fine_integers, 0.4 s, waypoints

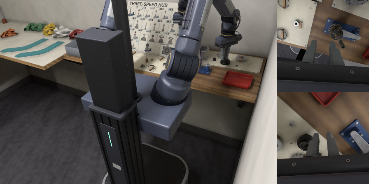R 473 -286 921, 0 0 -100, -77 63 0, 15. L 423 -71 1038, 0 0 -100, 21 -98 0, 27. Base. Camera -661 -476 1501, 67 46 -58, 51 -86 -9
47321,-28621,92140,-13467,28381,-5,1535,42286,-7108,103841,31215,3361,47,2662,0,0,0

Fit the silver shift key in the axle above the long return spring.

47381,-24953,89732,-5188,30994,-11,1535,42484,1462,97875,31325,1957,18,2662,6,1,0
